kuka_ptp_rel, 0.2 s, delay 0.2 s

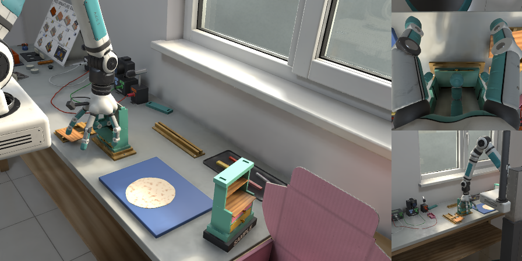R joints -25 34 127 6 24 -18, 394 171 832, -10 0 -99, 78 62 -9, 109, tips 0 -99 142, 92 -30 144, 39 53 147, 13 -17 94, -63 -21 147. Torso joints 714. Base. Camera -51 -873 1461, 56 68 -47, 80 -60 7

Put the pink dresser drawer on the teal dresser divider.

PTP_REL {A1 -0.56, A2 -0.84, A3 1.92, A4 0.92, A5 -1.41, A6 -0.87}
GRIP(108.6)
